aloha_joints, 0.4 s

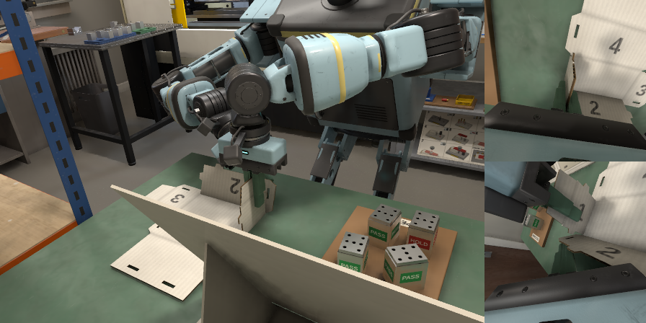R joints 100 35 -71 106 75 -41 41, 560 15 55, 31 80 -52, 54 -60 -59, 0. L joints 136 5 -107 59 -72 82 -128, 626 34 53, 1 0 -100, 2 -100 0, 2. Torso joints 298. Base. Camera 1111 377 445, -71 -53 -47, -56 82 -9
[2.367, 0.092, -1.870, 1.032, -1.254, 1.434, -2.235, 0.02, 1.739, 0.609, -1.243, 1.856, 1.305, -0.708, 0.713, 0.00, 0.298, 0.000, 0.000, 0.000]

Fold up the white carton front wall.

[2.359, 0.089, -1.872, 1.034, -1.253, 1.434, -2.247, 0.00, 1.754, 0.580, -1.243, 1.747, 1.409, -0.691, 0.598, 0.01, 0.298, 0.000, 0.000, 0.000]
